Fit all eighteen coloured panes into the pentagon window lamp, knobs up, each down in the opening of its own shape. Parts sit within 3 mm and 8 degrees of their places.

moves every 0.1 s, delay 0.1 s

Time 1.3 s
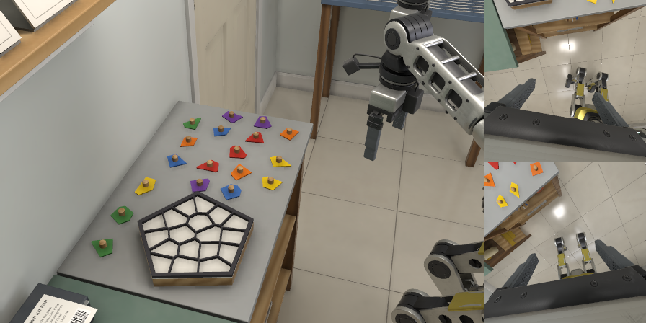C540 R597650525500600500561500580110e667609535 L571650443500600500561500580110e606617384

hold
B503500501
B512500505
B524500509
B536500513
B545501517
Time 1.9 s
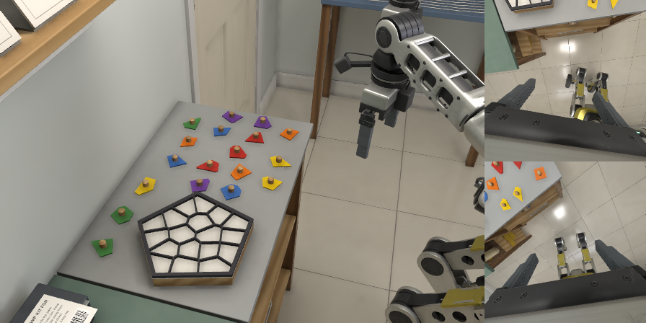C540 R590650527500600500559500581110e662609538 L566650445500600500559500581110e603617386

B553501521
B559501523
B562501524
B564502525
R500500499 L500500499 B563502525
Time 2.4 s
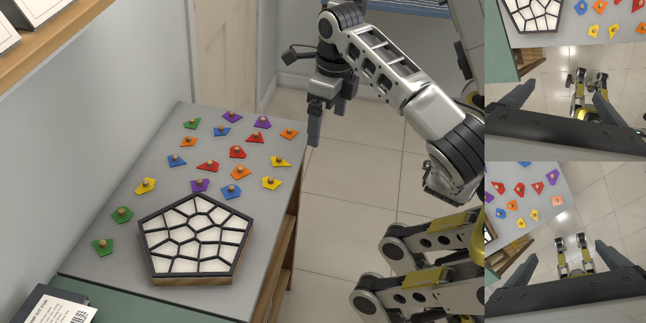C540 R563650537500600500553500585110e632609554 L545650453500600500553500585110e585618398

B560502523
B554501521
B547501519
B538500515
B528500511
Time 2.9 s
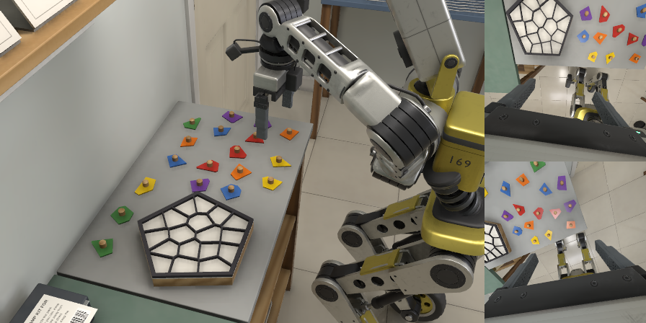C540 R529650545500600500545500589110e598609568 L518650460500600500545500589110e565618408

B516500506
hold
hold
hold
hold
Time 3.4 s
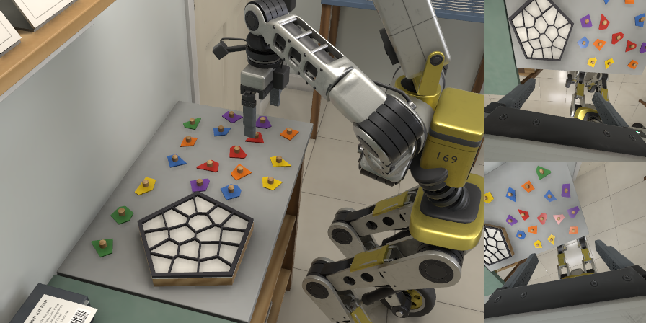C540 R523650546500600500544500590110e589609571 L514650461500600500543500590110e560618410

hold
hold
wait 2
L500500502502499500500
L500501505505497500500
L500501507509495499500
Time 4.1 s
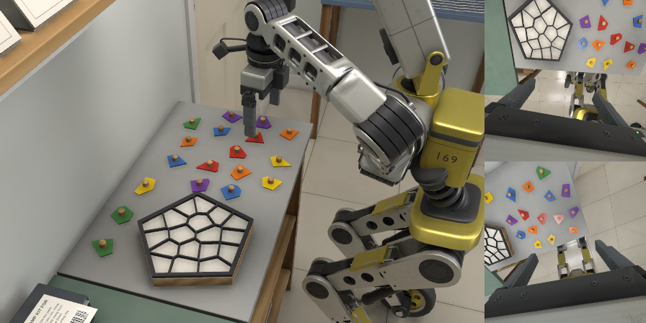C540 R523650546500600500544500590110e589609571 L514650462500600502542498591110e560618410

L500501510512493499500e503506492
L500500513515491498500e505507491
L501498516518489497500e504510488
L500496519521487496500e503513486
L500492521524486494500e503515485
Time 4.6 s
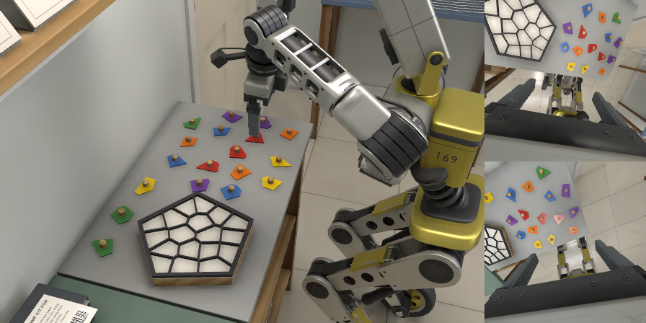C540 R523650546500600500544500590110e589609571 L514650469501595530526471592110e561622405

L500486523527484491500e503518484
L499481524530482488500e502520484
L498475524533482485500e502522483
L497468522535482481500e500525483
L495461518536482476500e498527484
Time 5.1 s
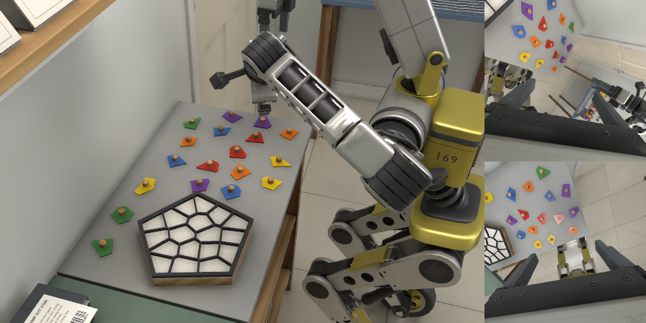C540 R523650546500600500544500590110e589609571 L513639482501564577487424564110e563631397

L492456513537483471500e496528486
L488453507539486467500e494529487
L484451500540488462500e492531489
L480453493539491457500e489532491
L475457488539496454500
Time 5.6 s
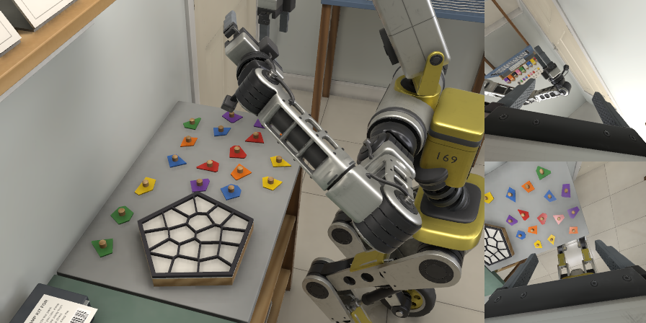C540 R523650546500600500544500590110e589609571 L507614486493497600427432493110e560647390

L470465485539500450500
L464475484537504447500e481530500
L461486488535508445500e478529503
L459499495533511443500e476526506
L461512504530514442500
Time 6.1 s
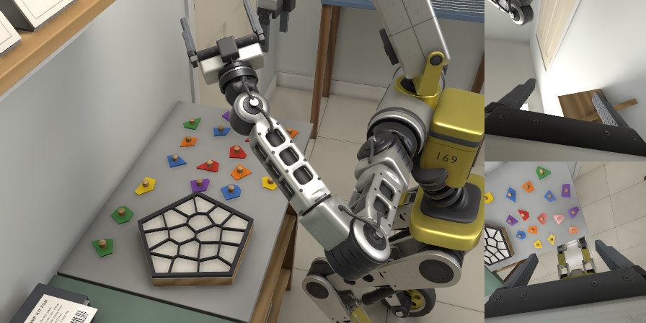C540 R523650546500600500544500590110e589609571 L488600478467450580408536485110e551663389

L465523515527516441500
L472534527523517441500e472516515
Re500496501 L479544538518517440500e472510518
Re500500501 L483557546514516437500e471506521
Re500503500 L489572552508514434500e470503524
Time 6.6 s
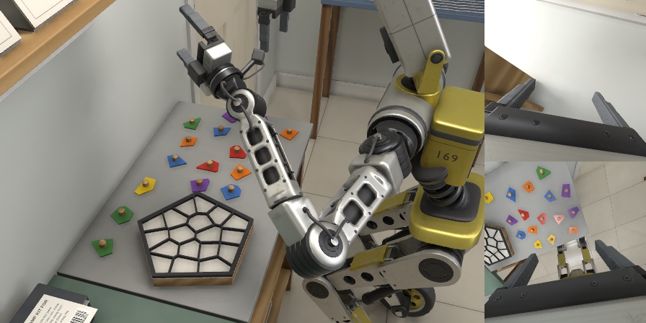C540 R523650546500600500544500590110e589608571 L473615489441466573485594532110e536672396

L494579546503509435500e473500523
Re500499500 L499576532498501441500e479495521
Re500501500 L501569517495494447500e484492517
L505562506492490451500e487492516
L511557499489487455500e488491515
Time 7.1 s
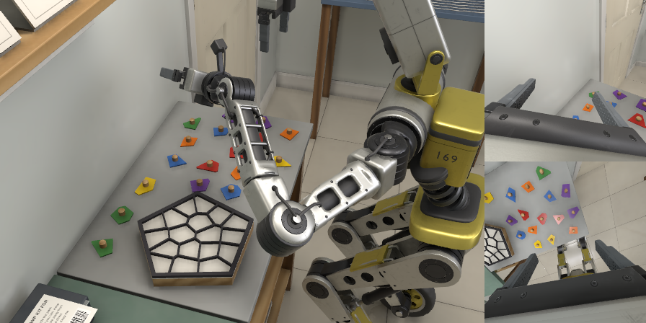C540 R523650546500600500544500590110e589609571 L471658510447537576583540539110e523671407

L516551494487485460500e489490515
L518544490486484465500e491489513
L520537486485483469500e492488513
L521530483484483473500e493489512
L520524481483484477500e494489511
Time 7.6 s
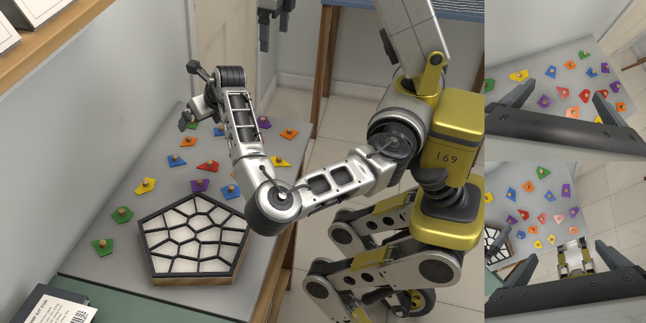C540 R523650546500600500544500590110e589609571 L480683505471583548579492561110e517666415

L518519480484485481500e495489511
L517513480484485484500e496490509
L515509481485487487500e497490508
L513505483487489490500e498490507
L511503485488490492500e498493506
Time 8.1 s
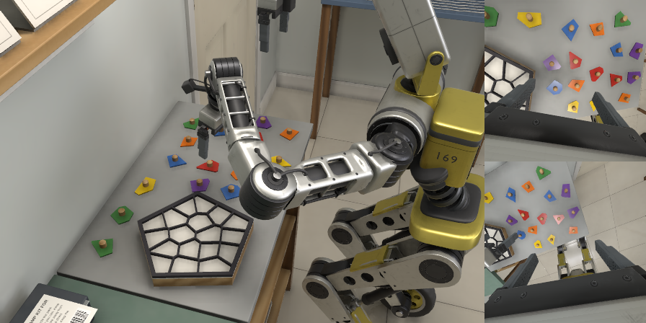C540 R523650546500600500544500590110e589609571 L490691495491598516556491583110e515660420

L509502488490492493500e498494506
L507501490492494495500e499495504
L505500493495495497500
L502499496497497499500
hold
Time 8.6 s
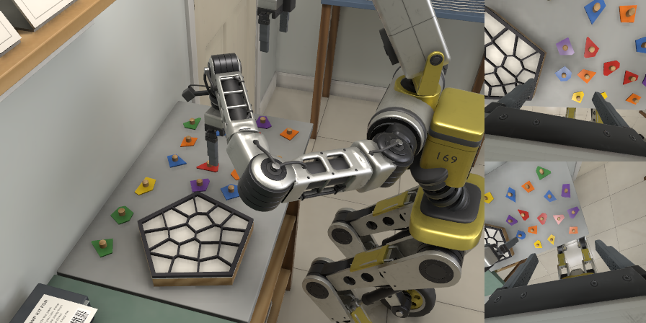C540 R523650546500600500544500590110e589609571 L494692489500600501544499590110e514657422

L500500500
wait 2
R502503507 L501503500500500500481
R505506516e504503520 L501507499500500500462
R510511529e511503531 L502514499
R514516540 L502521499500500499481
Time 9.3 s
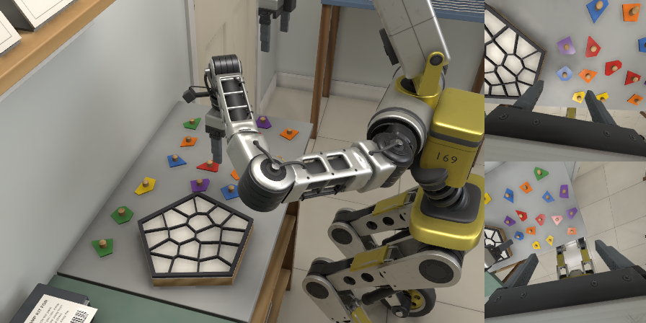C540 R524651548500600500544500590110e590610575 L494693489500600500543500590080e514657422

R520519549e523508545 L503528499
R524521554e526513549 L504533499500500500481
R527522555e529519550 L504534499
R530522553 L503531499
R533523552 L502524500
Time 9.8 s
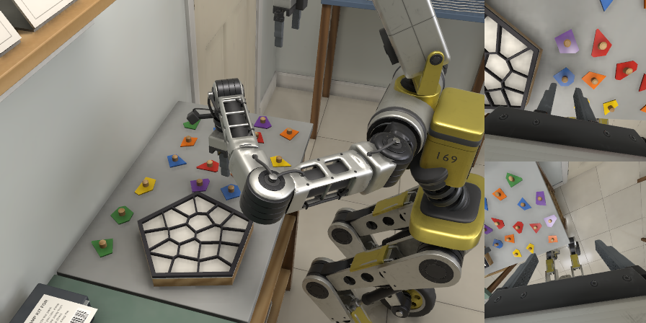C540 R535662576500600500544500590110e603616599 L496709488500600500543500590034e515663419

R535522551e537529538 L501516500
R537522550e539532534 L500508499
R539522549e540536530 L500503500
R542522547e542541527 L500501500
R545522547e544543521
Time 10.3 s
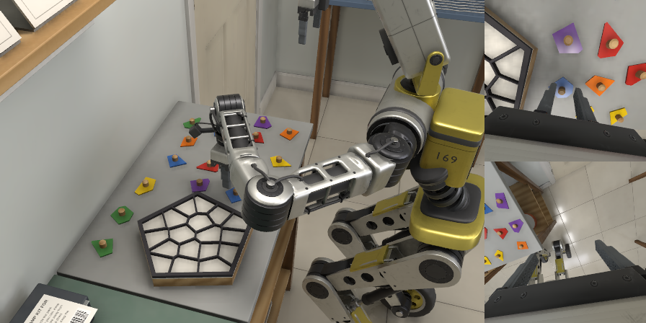C540 R554674604499600500543501590110e624632620 L496716488500600500543500590034e515666418

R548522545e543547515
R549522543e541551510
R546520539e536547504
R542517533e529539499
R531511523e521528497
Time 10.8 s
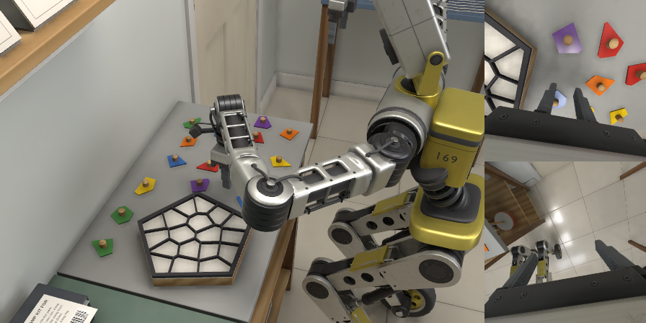C540 R577686626499600499543501590110e647658628 L496717488500600500543500590034e515666418

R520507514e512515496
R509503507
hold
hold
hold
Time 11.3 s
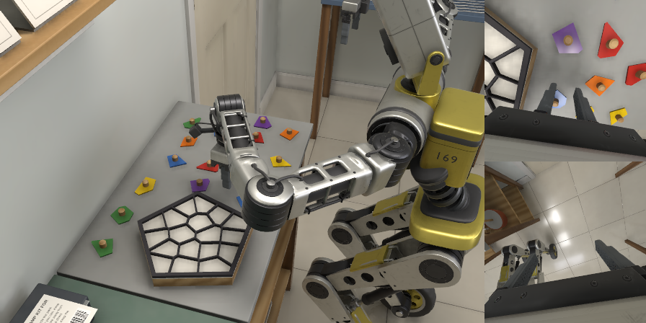C540 R589690636500600500543500590110e654667627 L496717488500600500543500590034e515666418

hold
hold
L505499496500504500500
L511498491500508500500
L517498486500512500500
L521500482500516500500
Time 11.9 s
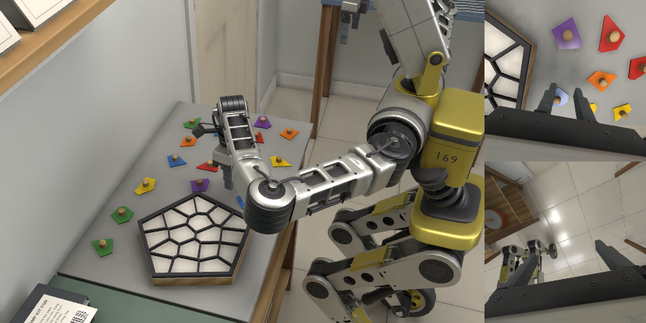C540 R589690636500600500543500590110e653667627 L499716486500600500549500587034e516666416

L519500485500514500500
L513500490500509500500
L506501495
L501502498
hold
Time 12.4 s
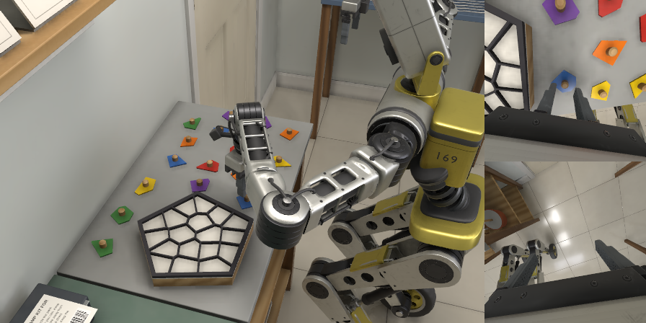C540 R589690636500600500543500590110e653667627 L507716480500600500565500576034e522667409

hold
hold
L500507500
L500513500499500500492
L500514500
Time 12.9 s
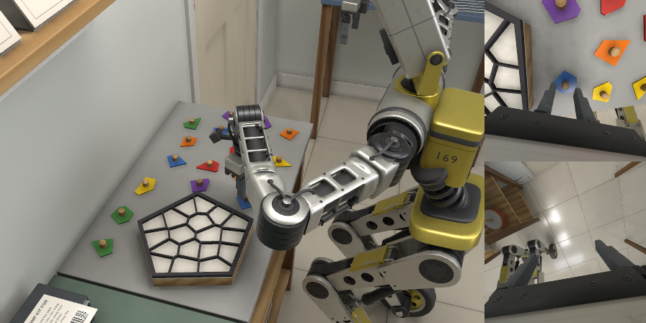C540 R589690636500600500543500590110e653667627 L507719479500600500565500576033e521668409

L501511500500501500496
L500507499
L500503500
hold
hold
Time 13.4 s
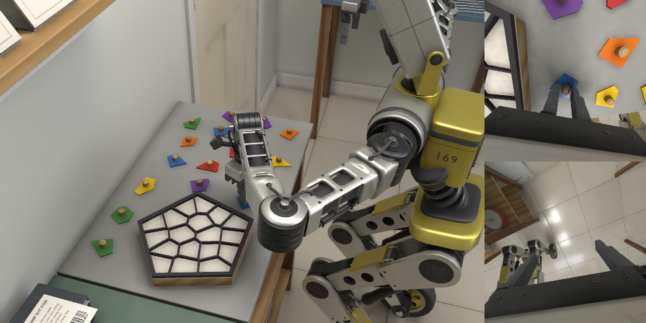C540 R589690636500600500543500590110e653667627 L507723479500600500566500576022e521669409

L500500500500500500478
hold
hold
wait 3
L500483500e500493501
L499467499500499500500e500488502
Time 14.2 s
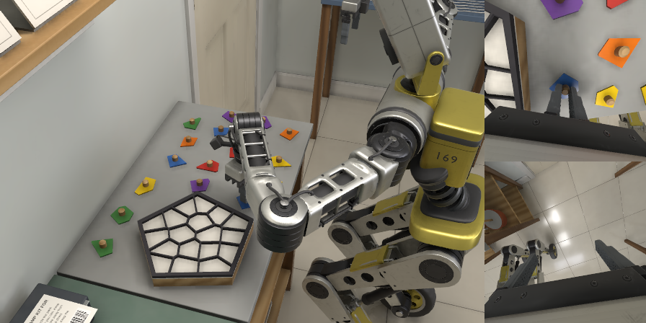C540 R589690636500600500543500590110e653667627 L507722479500600499566500576015e521670409

L497464497500494500500e501487501
L494470494500488499500
L488480490500479499500
L483488485500469500500
L479495481500462500500
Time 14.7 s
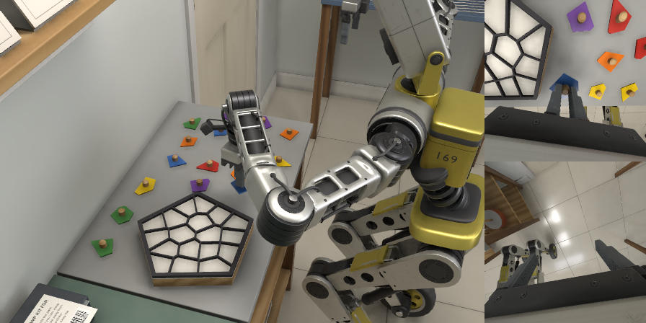C540 R589690636500600500543500590110e653667627 L503706476501600500545500589015e522664408

L476499479500457500500
L475500478500455500500
L475500478499455501500
L475500478499455501500
L476500478500456500500
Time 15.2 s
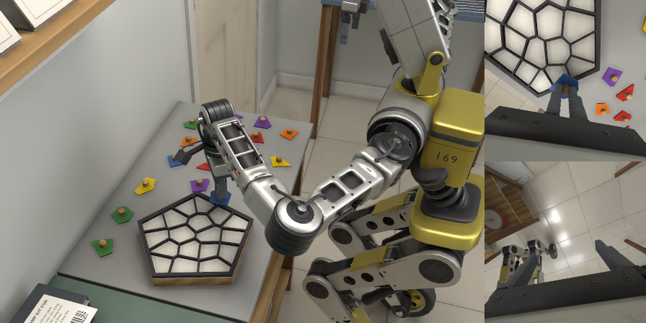C540 R589690636500600500543500590110e653667627 L491706465501600500472500596015e526666404

L478500480500460500500e504497497
L481501483500465501500e502499498
L486507488500475501500e502502498
L492515492500485500500
L496511497500492500500
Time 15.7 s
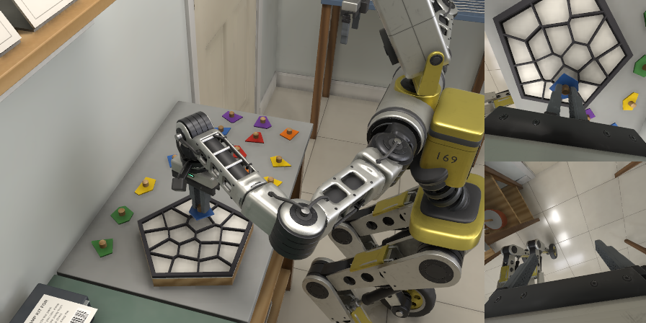C540 R589690636500600500543500590110e653667627 L480708455501600500416500554015e528667403

L499505499
hold
hold
hold
L500506500
L500512500
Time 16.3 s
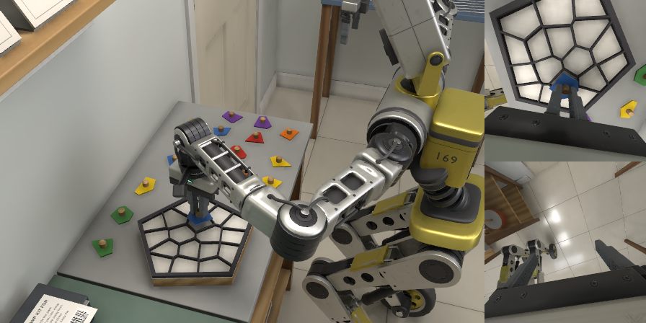C540 R589690636500600500543500590110e653667627 L479710454501600500413500550015e528667402

L501513500
L501510500
L500505500
hold
hold
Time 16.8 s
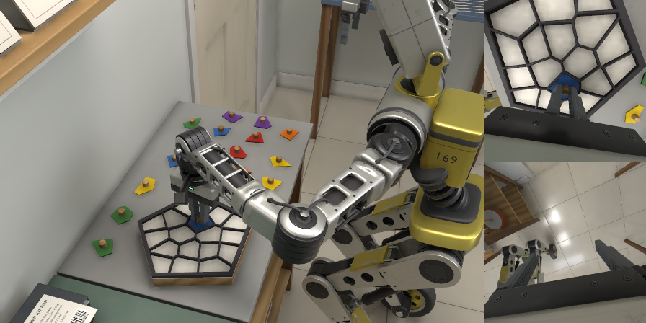C540 R589690636500600500543500590110e653667627 L480715454501600500414500550015e528668402

L500501500500500500510
hold
hold
hold
L500494500
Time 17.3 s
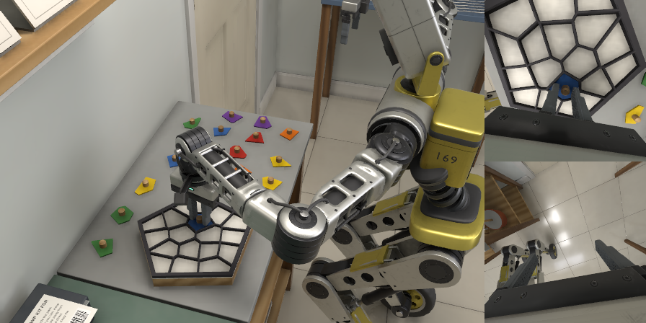C540 R589690636500600500543500590110e653667627 L480716454500600500414500550025e528668402

L500485500
L496481499499503500509
L489483498499508501500
L478489496498515502500
L465496493497524503500
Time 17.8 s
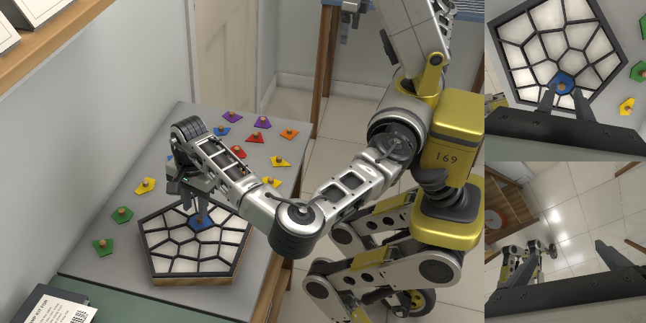C540 R589690636500600500543500590110e653667627 L477709454500600500416500555034e527667403

L453500490497532504500
L444500488497538505500
L440500487497542506500e482493525
L439500487497543507500
L443503488498539507500
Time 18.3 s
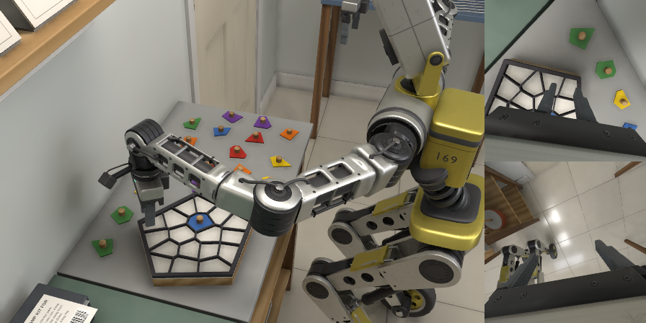C540 R589690636500600500543500590110e653667627 L451708448492600497464499593034e518665414

L451511490499533506500
L460515492500527506500
L471517494500520505500
L481516496500513503500
L490511498
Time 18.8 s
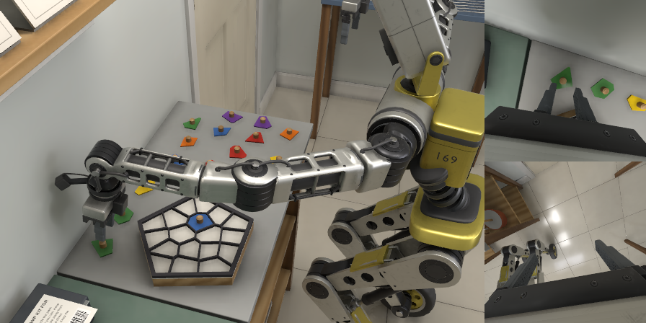C540 R589690636500600500543500590110e653667627 L427714442482598505524500597034e509666431

hold
L500501500
hold
hold
L500507499
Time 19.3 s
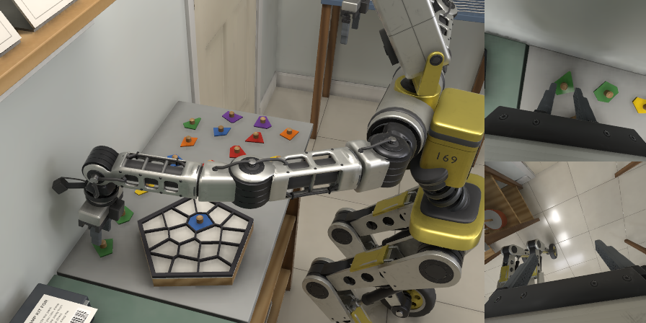C540 R589690636500600500543500590110e653667627 L425716442481598505526500597034e507668434

L500513498500501500492
L499514499
L500511500500500500488
L500507500
L500503499
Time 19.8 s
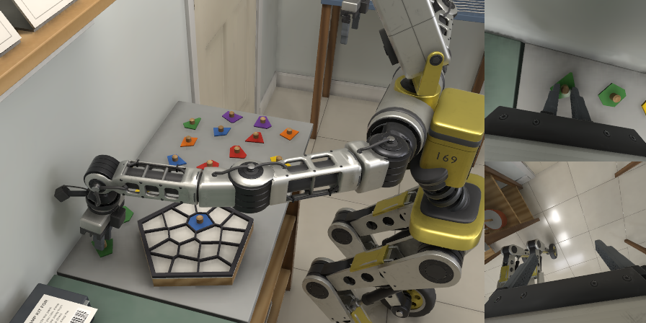C540 R589690636500600500543500590110e653667627 L425722442481598505527500596022e507670434

L500501500
L500500500500500500478
hold
hold
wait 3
L500483500
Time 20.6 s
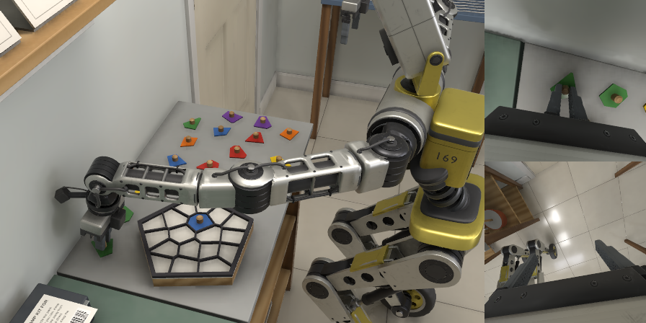C540 R589690636500600500543500590110e653667627 L425722442481598505527500596015e507671434

L501467500500499500500
L507463502500498500500
L514470503500496500500e509485478
L523480504500493500500e515491466
L532489506500490500500e519495461
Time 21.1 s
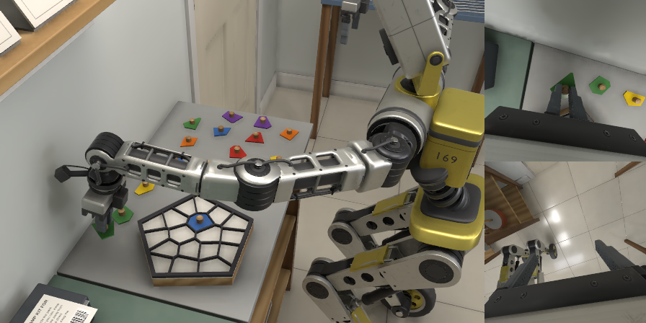C540 R589690636500600500543500590110e653667627 L429707442480598504522501598015e509664430

L540495507500488499500e521499462
L547498508501486499500
L551500509501484499500
L554500509501483499500
L556500509500483499500
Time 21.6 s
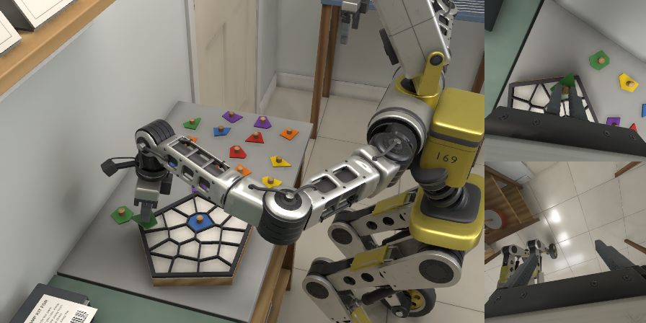C540 R589690636500600500543500590110e653667627 L454705447480598499496500600015e522665409

L557500508500483499500
L557500507501483499500
L557500507501483499500
L554501506500483499500
L548501505500485499500
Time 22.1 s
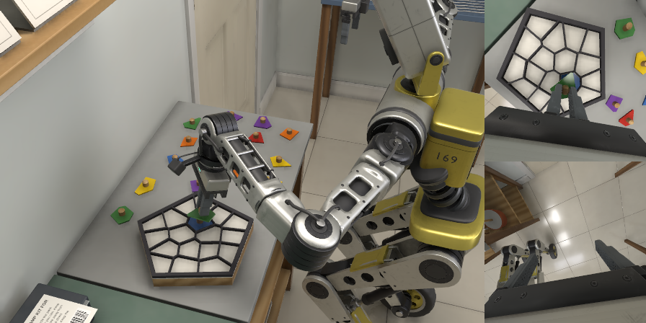C540 R589690636500600500543500590110e653667627 L485705452481598493465500594015e533668398

L539503504500488499500
L527510503500492498500
L515513502500495499500
L506509501
L501504500
